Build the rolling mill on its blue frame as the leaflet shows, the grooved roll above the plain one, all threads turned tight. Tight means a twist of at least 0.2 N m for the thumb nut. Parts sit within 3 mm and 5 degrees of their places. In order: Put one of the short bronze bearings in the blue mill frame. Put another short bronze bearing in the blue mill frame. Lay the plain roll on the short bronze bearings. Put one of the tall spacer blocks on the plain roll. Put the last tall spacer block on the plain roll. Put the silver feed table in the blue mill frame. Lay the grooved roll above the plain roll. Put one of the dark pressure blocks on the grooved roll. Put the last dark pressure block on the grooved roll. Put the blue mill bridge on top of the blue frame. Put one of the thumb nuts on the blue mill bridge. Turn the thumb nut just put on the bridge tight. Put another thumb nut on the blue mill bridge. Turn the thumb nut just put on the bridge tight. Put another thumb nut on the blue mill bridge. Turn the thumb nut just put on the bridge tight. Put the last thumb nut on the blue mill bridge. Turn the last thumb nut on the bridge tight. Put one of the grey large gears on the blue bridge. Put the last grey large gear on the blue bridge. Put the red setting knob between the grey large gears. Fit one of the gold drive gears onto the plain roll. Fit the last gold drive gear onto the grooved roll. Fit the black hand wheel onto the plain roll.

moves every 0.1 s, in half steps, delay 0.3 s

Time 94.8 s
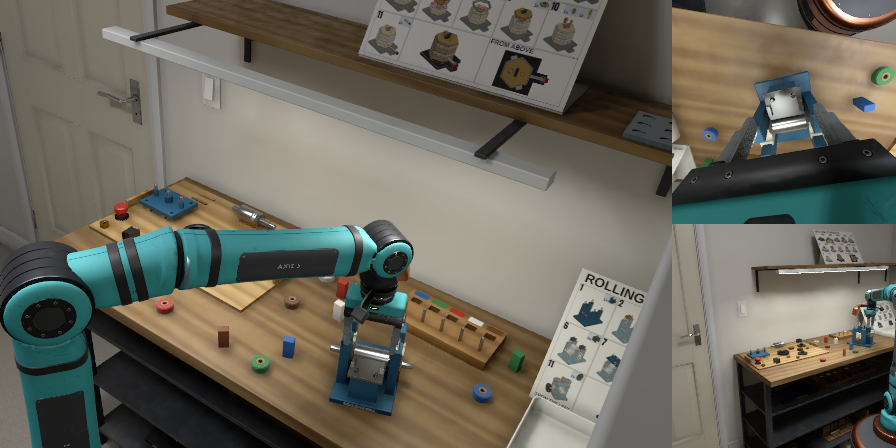C532 R533717484501600500402501522080

R426484655501466496500
R426492657501466496500
R424502659501466496500
R424508659501466496500
R424514659502466498500
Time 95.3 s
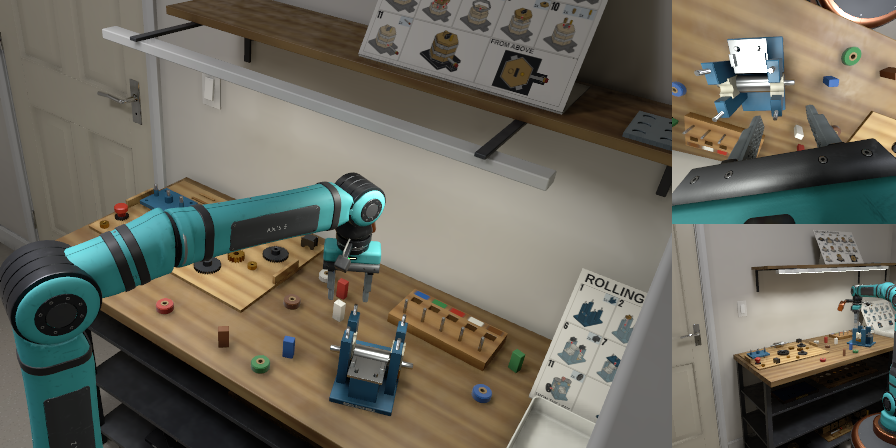C532 R521709510503600500400503501060

R424518659502466498500
R426520657502468498500
R426520659503468496500
R426520657503468496500
R426520657505466497500
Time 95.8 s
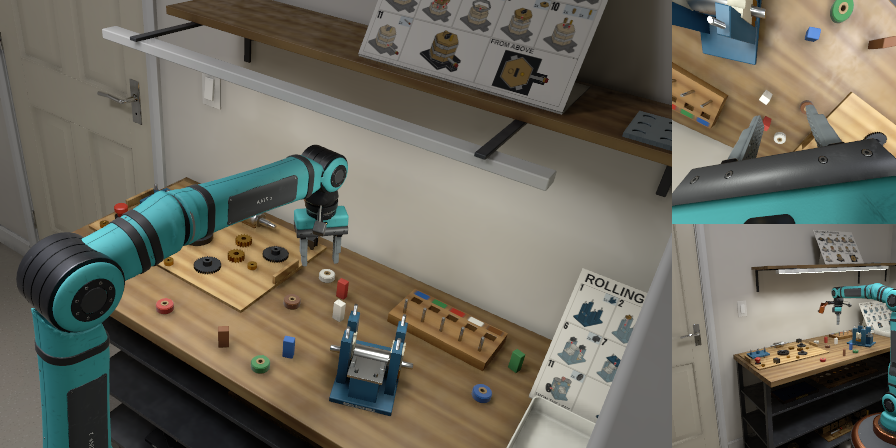C532 R506711542505600501403505478060

R426520657504466499500
R426520659504466499500
R426520659502466498500
R426522657503466496500
R426524657505466497500
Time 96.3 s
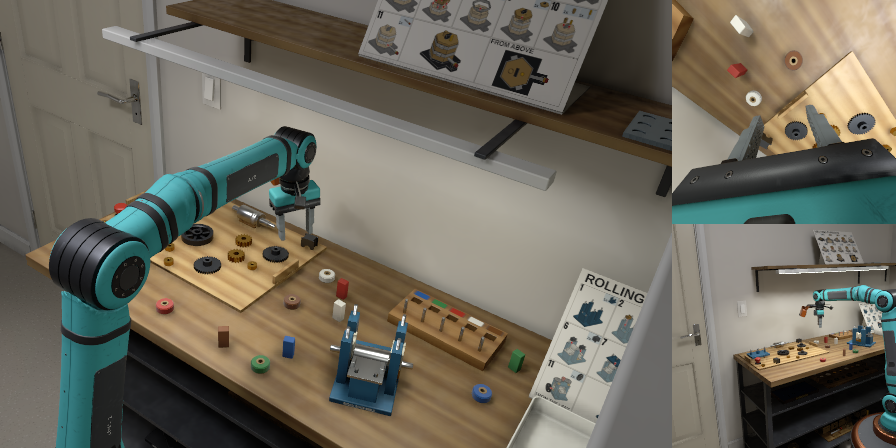C532 R491715574508600503411508456060

R426528655504466499500
R426534655504466499500
R429542653504468499500
R429548653504468499500
R432554648504468499500
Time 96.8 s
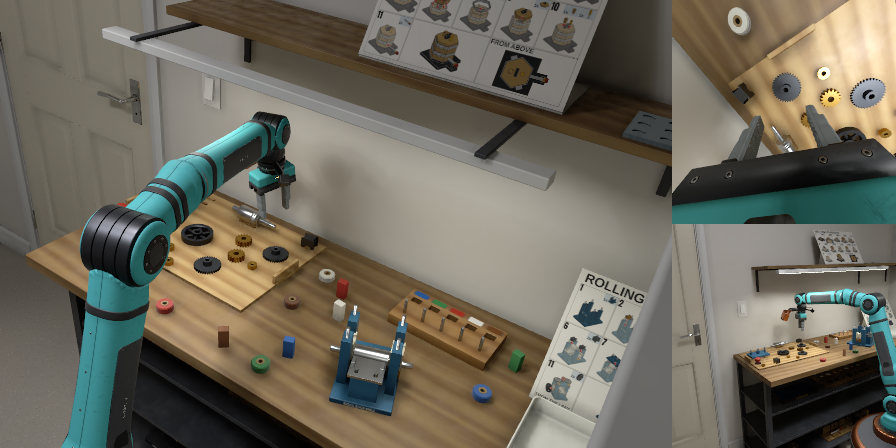C532 R476719606508599507424511436060

R438558634504470499500
R446558615504476499500
R462556577504484499500
R480550541
R492534515502496500500
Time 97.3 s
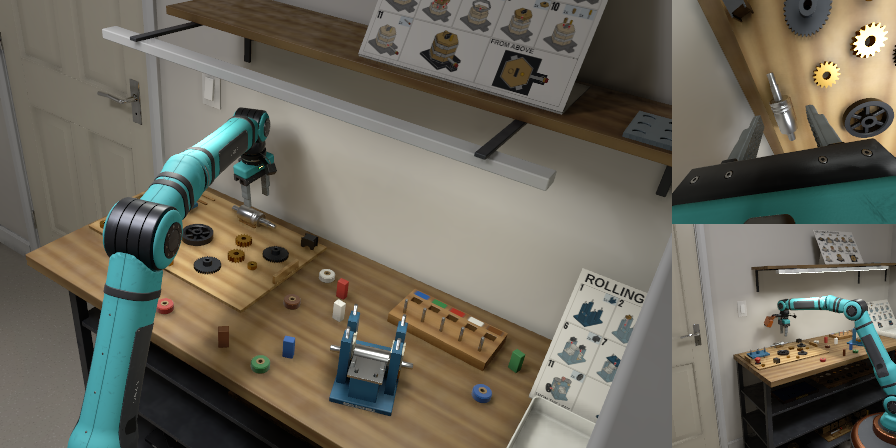C532 R462730636508599510440513421060

hold
hold
hold
hold
hold
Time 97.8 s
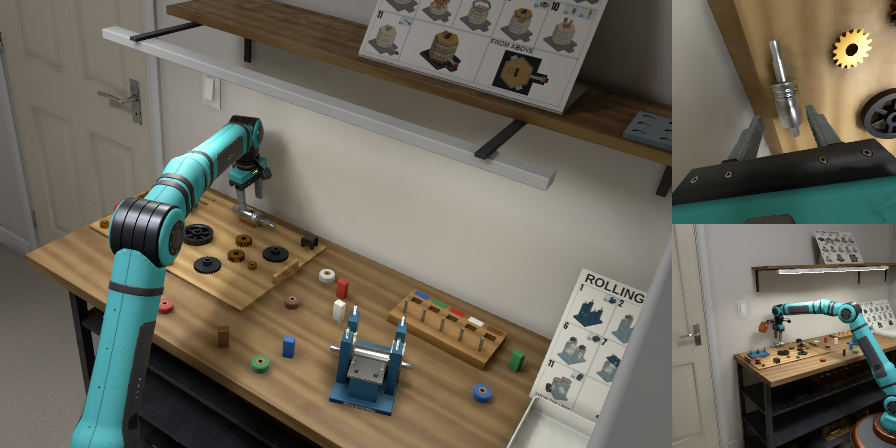C532 R458738644508599512444514418060

hold
R503496496
R503496494
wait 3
R501512496
R501528496
